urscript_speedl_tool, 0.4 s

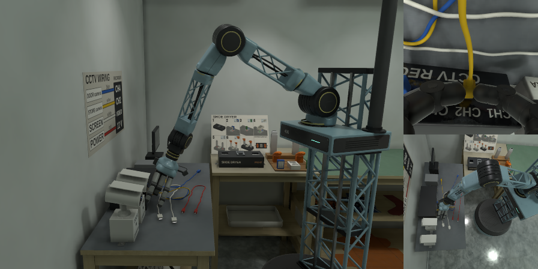R -210 557 1330, -43 90 -10, 14 -4 -99, 8, tips 0 -18 158, 30 94 177, 0 13 160, -30 94 176. Camera 611, 0 21 98, 100 -1 0

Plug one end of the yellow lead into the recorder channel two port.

speedl(in_tool([-0.003, 0.001, 0.003, -0.02, 0.00, -0.03]), a=5)
rq_move(255)
set_thumb([0.000, 0.000, 0.000])
set_index([0.000, 0.000, 0.000])
set_middle([0.000, 0.000, 0.000])
set_ring([0.000, 0.000, 0.000])
